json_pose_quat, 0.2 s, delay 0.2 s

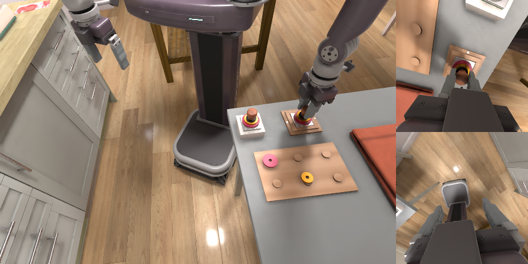R 318 -143 232, 0 0 -100, 0 -100 0, 94. L 166 438 65, 0 0 -100, -79 -61 -1, 30. Base. Camera 679 350 605, -48 -30 -82, -41 91 -10
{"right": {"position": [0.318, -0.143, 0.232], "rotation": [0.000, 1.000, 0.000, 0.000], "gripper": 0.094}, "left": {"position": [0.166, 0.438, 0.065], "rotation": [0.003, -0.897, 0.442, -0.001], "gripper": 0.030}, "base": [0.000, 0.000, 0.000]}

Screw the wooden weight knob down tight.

{"right": {"position": [0.319, -0.142, 0.232]}, "left": {"position": [0.169, 0.442, 0.066], "rotation": [0.012, -0.820, 0.572, -0.005], "gripper": 0.000}}
